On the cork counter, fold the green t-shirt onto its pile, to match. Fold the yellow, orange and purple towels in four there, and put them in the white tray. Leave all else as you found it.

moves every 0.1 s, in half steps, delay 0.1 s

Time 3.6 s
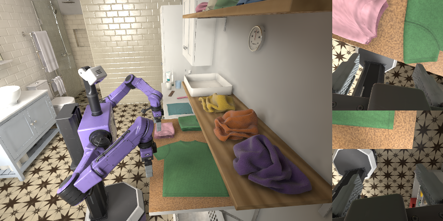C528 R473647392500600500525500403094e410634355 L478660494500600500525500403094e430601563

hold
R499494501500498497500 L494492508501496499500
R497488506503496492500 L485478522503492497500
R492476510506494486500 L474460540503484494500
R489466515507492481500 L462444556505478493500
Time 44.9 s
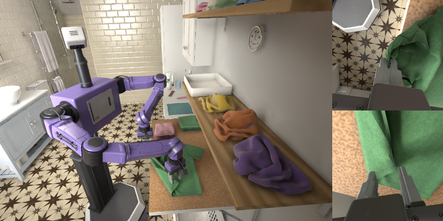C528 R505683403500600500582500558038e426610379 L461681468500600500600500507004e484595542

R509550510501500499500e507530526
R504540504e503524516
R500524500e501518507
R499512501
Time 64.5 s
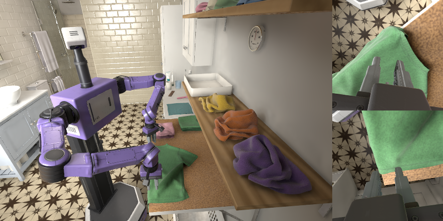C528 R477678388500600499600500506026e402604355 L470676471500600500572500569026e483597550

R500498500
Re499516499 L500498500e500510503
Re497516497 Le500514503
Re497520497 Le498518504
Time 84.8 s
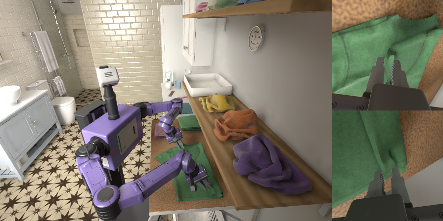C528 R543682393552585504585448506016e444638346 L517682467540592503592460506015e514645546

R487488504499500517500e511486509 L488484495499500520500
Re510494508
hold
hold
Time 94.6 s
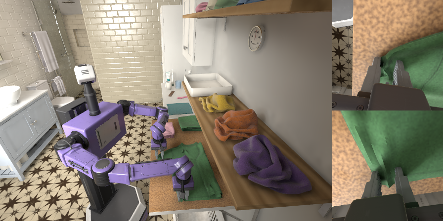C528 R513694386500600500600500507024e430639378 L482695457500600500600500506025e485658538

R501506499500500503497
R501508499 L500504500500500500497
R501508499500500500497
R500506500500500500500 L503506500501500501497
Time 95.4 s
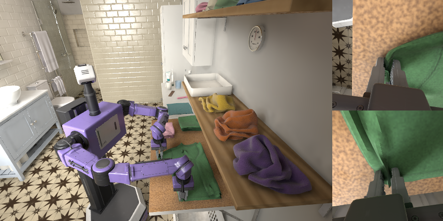C528 R513694386500600500600500507014e430639379 L482695457500600500600500506014e485658539

R500508500501500501497
L500506500500500500497
R500506500500500500497
L500506500501500501497
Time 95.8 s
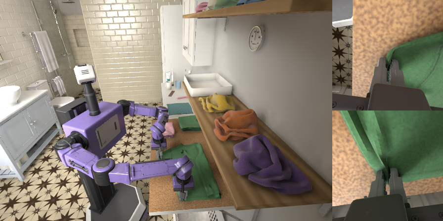C528 R513694386500600500600500507008e430639379 L482695457500600499600500506009e485658539

R501508499500500500497
hold
hold
hold
hold
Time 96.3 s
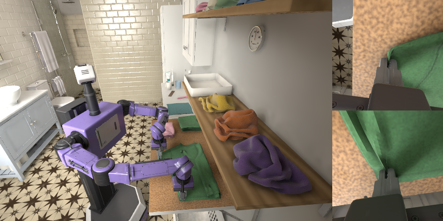C528 R513694386500600500600500507003e430639379 L482695457500600500600500506003e485658539

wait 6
R501500499
R501498499501502501500
R500492500
R500488500
hold
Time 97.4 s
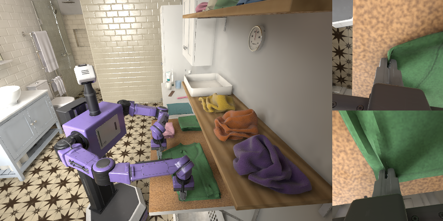C528 R513693386500600501600500506003e430638379 L482695457500600500600500506003e485658539

hold
hold
R501492501499498499527
R500484503
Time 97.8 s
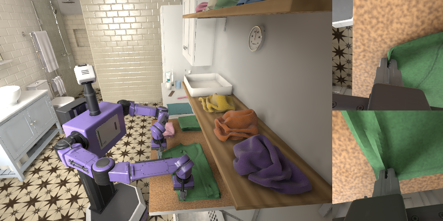C528 R513693385500600500600500506003e430638379 L482695457500600500600500506003e485658539

R497480511
R492482518
R486490526500500492500
R481496530501500483500
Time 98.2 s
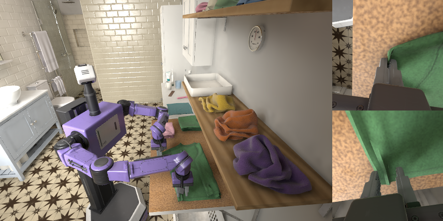C528 R512689388501600500600499507030e429636378 L482695457500600500600500506003e485658539

R483500523501500483500
hold
hold
hold
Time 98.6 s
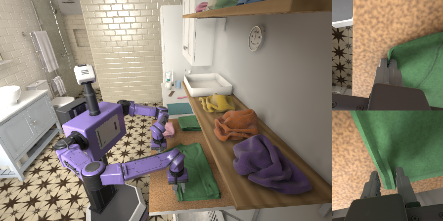C528 R510689391509600500599491507030e424635371 L482695457500600500600500506003e485658539

hold
R496510501501486504504
R493518501501476510500
R493526501500478508500e504522504
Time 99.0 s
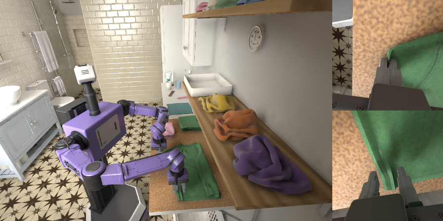C528 R509690391508600501599492511034e424635371 L482695457500600500600500506003e485658539

R496526501501488504500e504522502
R499524501
R500518500
hold
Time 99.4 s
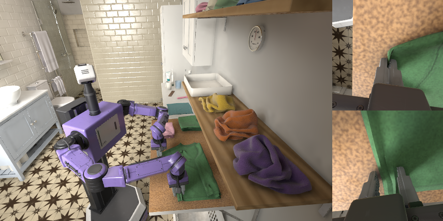C528 R509694392505600502598495519034e424638371 L482695457500600500600500506003e485657539

hold
hold
R500502500499500501497
hold
hold
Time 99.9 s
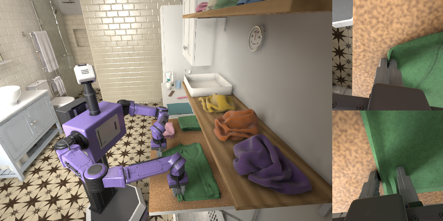C528 R509695392505600501598495519031e425639371 L482695457500600500600500506003e485657539

R501504499500500500497
hold
R500504500500500500497
R500506500
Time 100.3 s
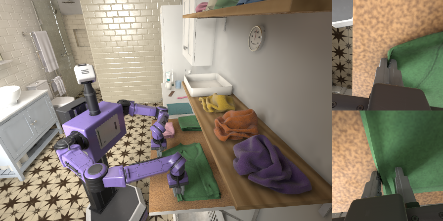C528 R509695392505600501598495519028e425639371 L482695457500600500600500506003e485657539

R499506499500500500497
hold
R499506499501500501497
hold
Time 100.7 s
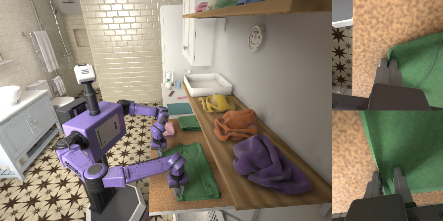C528 R509695392506600501598494519022e424639371 L482695457500600500600500506003e485657539

R500506500500500503497
hold
R499506499499500501497
hold
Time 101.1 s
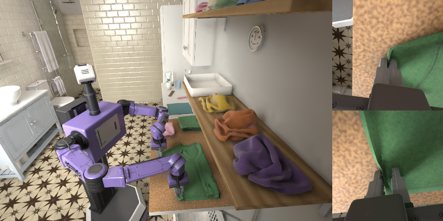C528 R509695392505600501598495518017e424639371 L482695457500600500600500506003e485657539

R499506499500500500497
hold
R499506499501500501497
hold
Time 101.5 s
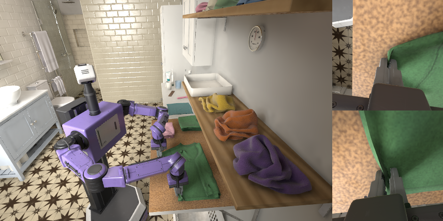C528 R509695392506600501598494518012e424639371 L482695457500600500600500506003e485657539

R499508499500500503497
hold
R500506497
hold
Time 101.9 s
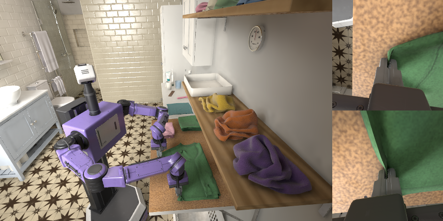C528 R509695392505600501598495518004e424639371 L482695457500600500600500506003e485657539

hold
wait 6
R493500498498502504500 L494498500501498501500
R485494498498504507500 L486492502
R472490499498506510500 L472486501
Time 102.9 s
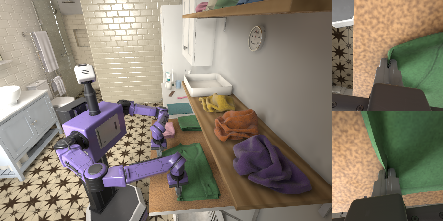C528 R508694392504600501598496518004e424639371 L481694457500600500600500506003e485657539

R460486498498506507500 L462482502500498500500
R452488500498506504500 L453486502
R448492499500506503500 L450492502
R448498499e462500464 L449498500
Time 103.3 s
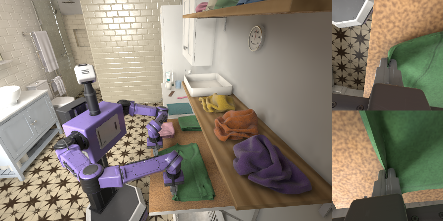C528 R501692391500600500599500514004e421636368 L475692457500600500600500507003e485657538

R448500499501504501500 L449498500
R448500499 L449498500
R448498499500504500500 L448498501
R448498499500504500500 L448498501
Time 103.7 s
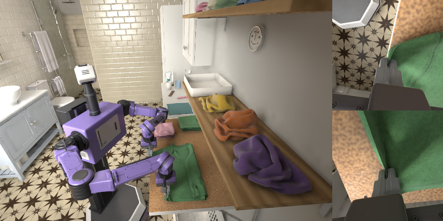C528 R492692391500600500599500512004e414636362 L466691457500600500600500507003e485658536

R448498499500504503500 L448500501
R448500499500504503500 L449498500
R448498499501504501500e459498475 L449500500
R446500500500504500500e460502477 L449498500
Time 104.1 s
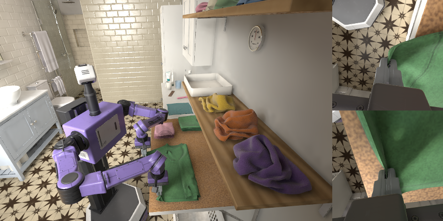C528 R483692391500600500600500510004e407634357 L457691457500600500600500507003e485659533

R448498499500504500500e457506477 L448498501
R455500498e466500483 L456498502
R465500500501504501500e472496487 L466500501
R479500500e486500494 L482500500
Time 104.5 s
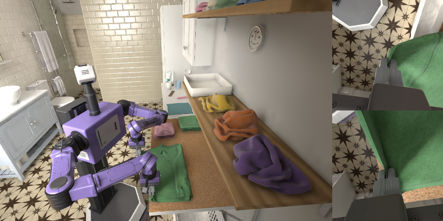C528 R473692391500600500600500507004e399634352 L447691457500600500600500507003e484660529

Re496500498
hold
hold
hold
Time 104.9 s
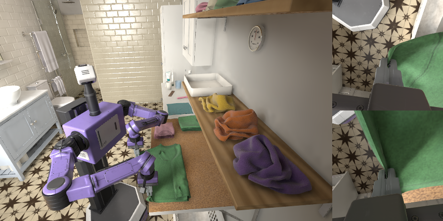C528 R472692391500600500600500506004e398634351 L446691457500600500600500507003e484661528

R500496500498500504500 L500484500500502500500
R503492500498500507500 L503468500
R503490500499500511500 L508456500
R504490502498500513500 L515456502500500503500e504480502
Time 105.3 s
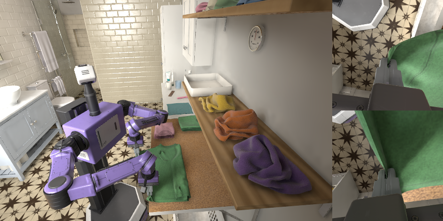C528 R472691391497600500600503506004e399634352 L447687457500600500600500507003e485659528

R504492502499500514500 L521456503500500506500
R507490502498500513500 L527458503501500507500
R508492500499500511500 L532460503500500506500
R510490499499500511500 L537462502500500506500
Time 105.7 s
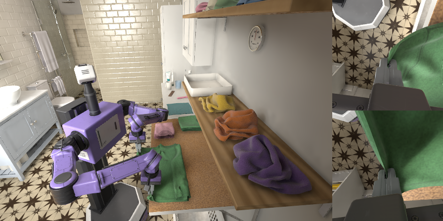C528 R474689391488599499599512506004e404631355 L451679458496600500600504506003e486654529

R510492499499500511500 L541464504498500507500
R511492501498500513500 L544468504500500508500
R513494502498500513500 L549470504500500508500
R514494501499500511500 L552476504500500508500
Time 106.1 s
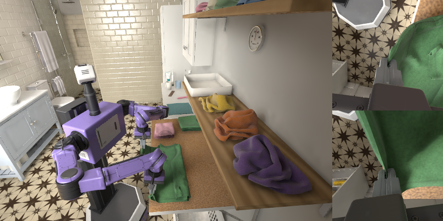C528 R475688391481598498598519506004e409629359 L459673458492600500599508506003e486650533

R514494501499500511500 L556478503500500508500
R514496501499500511500 L558482504500500508500
R514496501498500513500 L559486503500500508500
R514498501501500513500 L561492505499500511500
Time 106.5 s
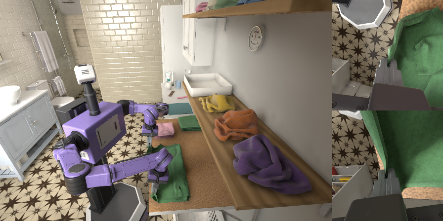C528 R478687391473596498596527506004e414628363 L469669459486599499599514506003e487647536

R515498502501500513500 L561498505499500511500
R514500501499500511500 L561500505499500511500
R514500501498500513500 L561504505498500510500e500500508
R514500501498500513500 L558508504499500511500
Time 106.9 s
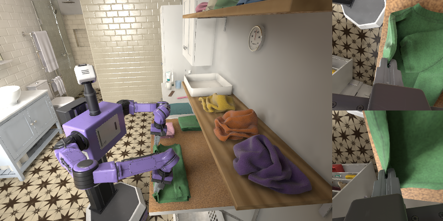C528 R480687391467594498594533506004e418627366 L479669460480598499598520506003e487646538

R516502499498500513500 L556514506498500513500
R516502499499500511500 L555518504499500514500
R513504499499500511500 L552522504499500514500
R511504501499500511500 L548526503501500516500
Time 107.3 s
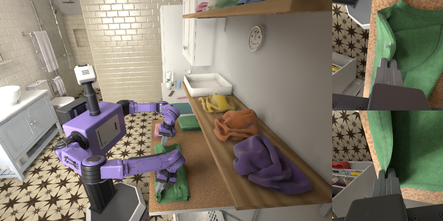C528 R483687391459591497591541506004e425628373 L490672461470595498595530506003e487646539

R511506501498500513500 L545528502498500518500
R511506501498500513500 L541534504499500520500
R508506500499500511500 L535536503497500521500
R507506502499500511500 L530538503499500523500
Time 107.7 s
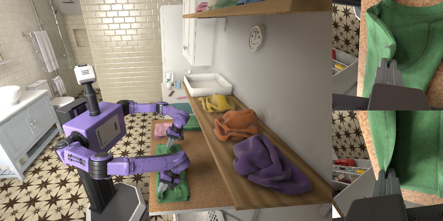C528 R485688391453588497588547506004e428629378 L497677461460592498592540505003e487646538

R506508500499500511500 L525540501499500523500
R504510499498498513500 L520542501499500520500
R503510500498498513500 L515544502498498518500
R503508500499500511500 L510542502499498517500
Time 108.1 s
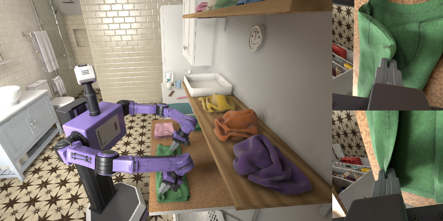C528 R486690391446584496584554506004e432631385 L501684461448586497585552505003e487648534

L504530502499500511500
R500502500500500503500
hold
hold
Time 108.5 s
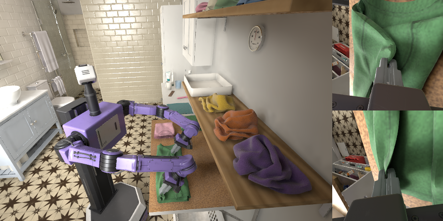C528 R486691391443582496582557506004e435633389 L502689462443582496582557505003e486651532

L500500500
hold
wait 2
R499502499e504494504 L493500501501500504500
R497504500500502500500e503492503 L489502502500498508500
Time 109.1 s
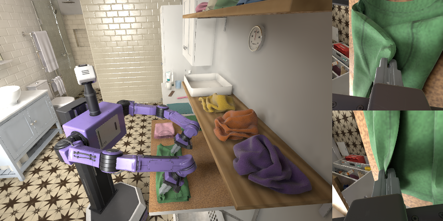C528 R486691391443582496582557506004e435633389 L502689461443582496582557505003e486651532

Re499490501 L484504503499498514500
R497502500 L486504505499500514500
L490502504499500511500
L493500501
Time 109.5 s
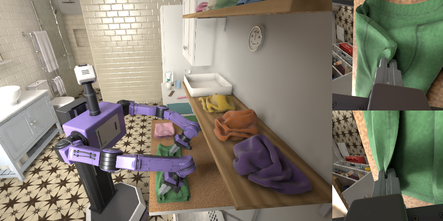C528 R486691391443582496582557505004e435632389 L500690462437577496577563505003e486652533

hold
hold
hold
R499500501501500501513 L499502501500500500513
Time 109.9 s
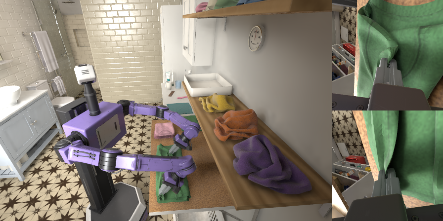C528 R486691391443582496582557505004e435632389 L499690462436576496576564505003e486652533

hold
R499498501 L500500503
R501494501 L503496500500502497500
R506488500500500494500 L508490500500502492500
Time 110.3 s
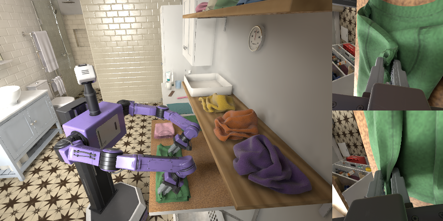C528 R486691391442582497581558505017e435632389 L499690462436576496576564505016e486653533

R511482501499500487500 L513484499501500483500
R516476499501500477500 L515482502501500475500
R516474499501500472500 L515480502502500466500e502492514
R514470498503500465500 L516480499502500460500
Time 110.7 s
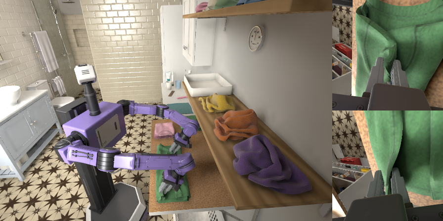C528 R488688391450586497586551506017e433629387 L502687463444583497583556505016e486650534

R511472498503500462500 L514476498504500456500
R511470498502500460500 L513474496502500455500
R509472498502500460500 L509472495502500455500
R507472496502500460500 L506472495502500455500
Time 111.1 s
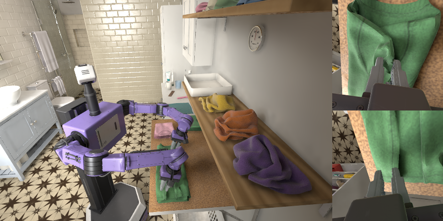C528 R490682391474596498596526506017e423621374 L504683462472596498596528506016e486648538

R504474496503500462500 L503474494502500458500
R503482497503500473500 L500480494501500472500
L500490497501500486500
hold
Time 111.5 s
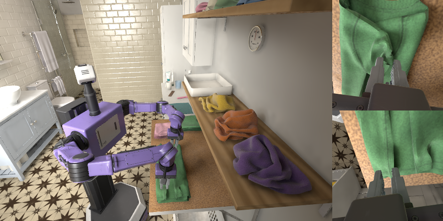C528 R491679390491600500599509506017e416619367 L504679461491600499599509506016e486645540

hold
hold
L483502496500500492495
L466506493501500483500
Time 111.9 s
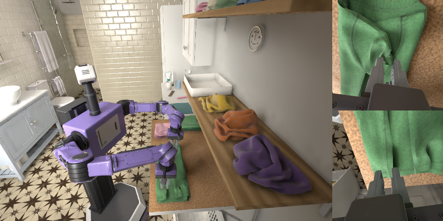C528 R491679390491600500599509506017e416619367 L505679461492600499599508506015e486645540

L457516491501500483497
L455524489
L462534491501500499497
L472538493
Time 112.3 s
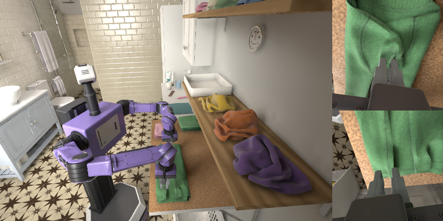C528 R491679390491600500599509506017e416619367 L497683459500600500600500506000e486648540

L487538498
L500532500
L515522502
L528512501e499510499
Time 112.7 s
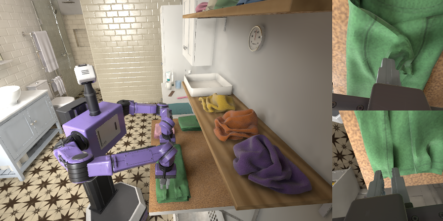C528 R491679390491600500599509506017e416619367 L496689459500600501600500506000e486651540

L540504502
L545500502
L547500504
L547498504
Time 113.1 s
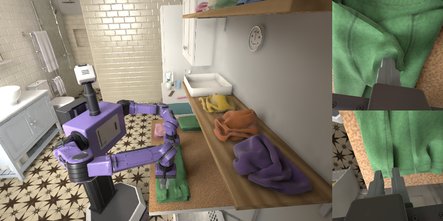C528 R491679390491600500599509506017e416619367 L504689460499600501600501507000e486651540

L540492502
L531482502
L517466498
L507456496
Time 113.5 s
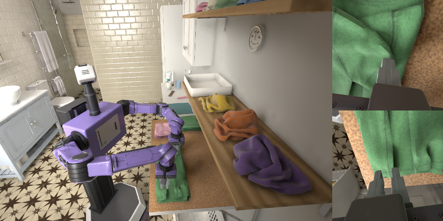C528 R491679390491600500599509506017e416619367 L509688460499600501600501506000e486649539

L502464496
hold
hold
hold
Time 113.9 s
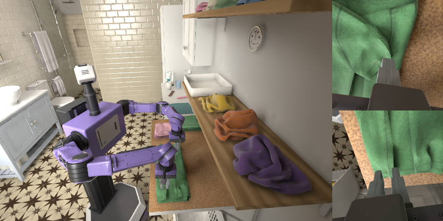C528 R491679390491600500599509506017e416619367 L510682459500600500600500506000e487646538

R498498504500506500530 L494496497499490499540
R494498508500512500500 L488492495499482499540
R494498511500518500500 L483488493499476499527
R492500512500518500500 L483488493500476500500
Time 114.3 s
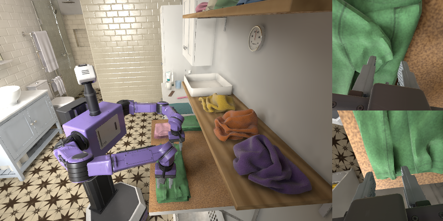C528 R490679391491600500600509501047e415618367 L508681459500600500599500515046e487646537

R495500512500518500500 L485490492500476500500
R494502511500518500500 L486492491500476500500
R494500511500518500500 L491494490500476500500
R494500511500518500500 L492494488500476500500
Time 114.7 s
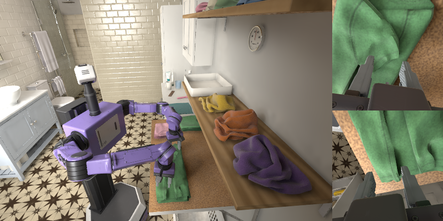C528 R489679393491600501599509491047e415617367 L506680457500600500596500528046e487646537

R494498511500518500500 L496496487500476500500
R494500511500518500500 L498498486501476499500
R494500511500518500500 L501500486501476499500e500508482
R494500511500518500500 L499500484501476499500e500508479
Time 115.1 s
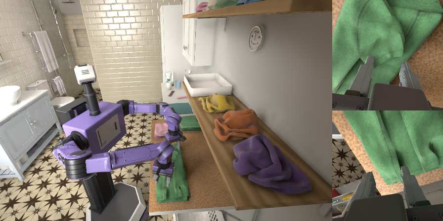C528 R488679395491600502597509480047e414616367 L505679455501600500591499542046e487646534

R494500511500518500500 L499500484500476500500
R494500511500518500500 L502498485500478500500
R494500511500518500500 L502498485500478500500
R495498512500518500500e499498499 L502498485501476499500
